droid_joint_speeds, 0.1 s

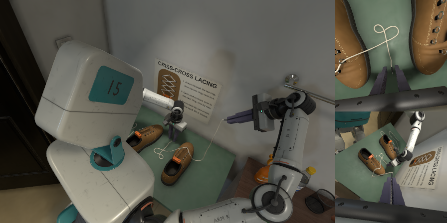R joints 119 36 -90 54 -44 99 74, 541 -174 407, 2 62 -78, 67 58 47, 4. L joints 95 19 -108 76 -81 75 61, 532 98 32, 0 0 -100, -11 99 0, 26. Torso joints 301. Base. Camera -52 -315 924, 56 46 -68, 70 -71 9

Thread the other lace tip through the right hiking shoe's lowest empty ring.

[-0.24, -0.26, -0.04, 0.34, -0.60, -0.12, -1.47, 0.96, -0.03, -0.09, 0.00, -0.14, 0.04, 0.05, 0.00, 0.80, -0.001, 0.000, 0.000, 0.00]
